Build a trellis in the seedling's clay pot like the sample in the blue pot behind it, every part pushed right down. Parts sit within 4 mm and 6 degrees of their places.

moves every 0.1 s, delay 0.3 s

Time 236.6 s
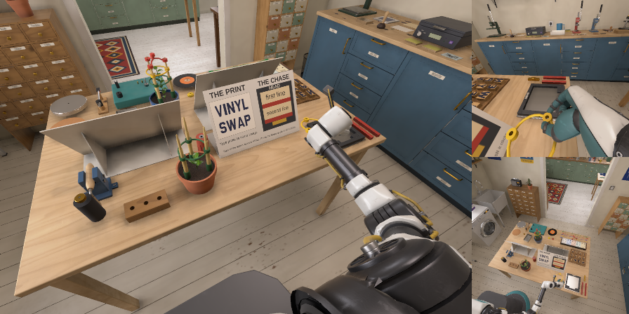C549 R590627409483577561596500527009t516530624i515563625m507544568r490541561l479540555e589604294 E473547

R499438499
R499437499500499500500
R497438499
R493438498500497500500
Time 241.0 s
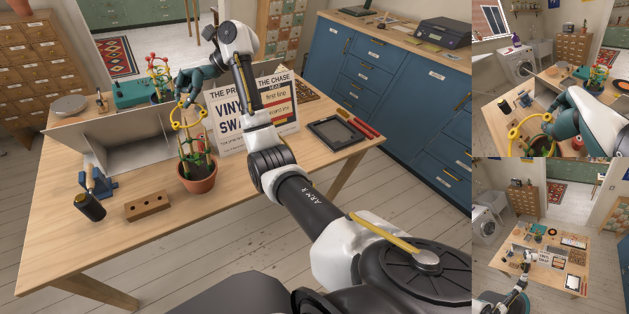C549 R463588376459577451422499563008t516530624i515564625m507544567r490542560l479540554e522596320 E473547

hold
hold
hold
hold
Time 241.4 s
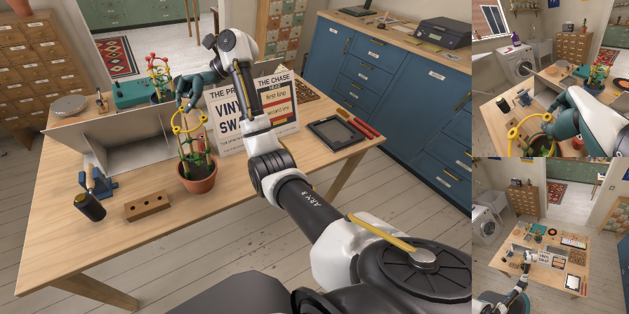C549 R463590376459577451422499563008t516530624i515564625m507544567r490542560l479540554e522597320 E473547

R500500499499500501500
R500501499497500502500
R500503499495501503500
R500503499493501504500
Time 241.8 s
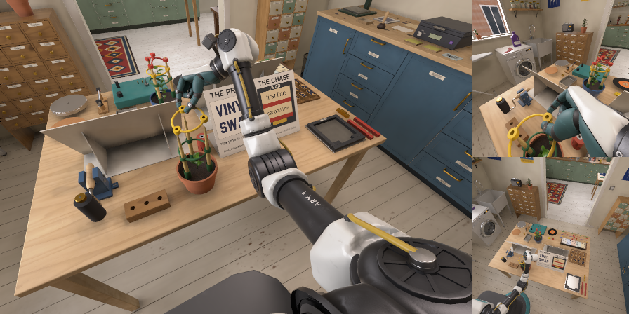C549 R463590376459577451422499563008t516530624i515564625m507544567r490542560l479540554e522597320 E473547

R500504499492501505500
R500504500492500506500
R500504500494500505500
R500502499496501503500
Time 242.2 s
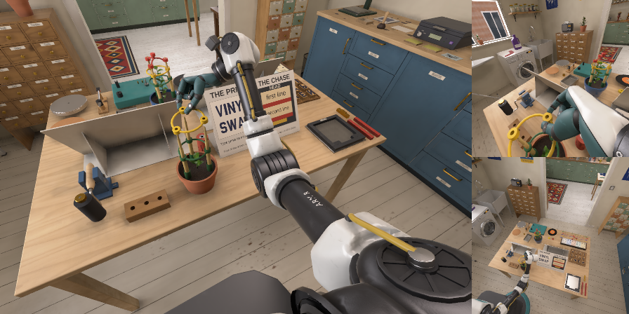C549 R463592376455571446423500564008t516530624i515564625m507544567r490542560l479540554e524597320 E473547

R499501498
R499500498499500500500
R499500498
R500500498
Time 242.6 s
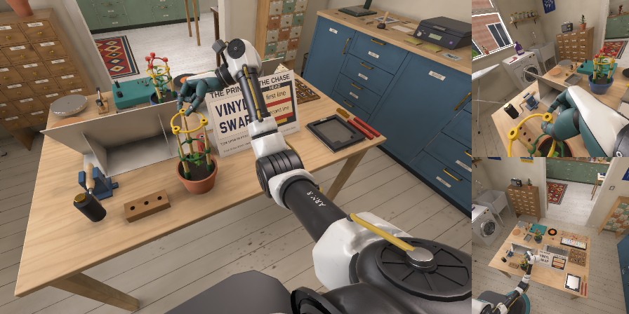C549 R463593376451564441423501564008t516530624i515564625m507544567r490542560l479540554e526598320 E473547

R500501498
R500501499
R499504499
R499506498
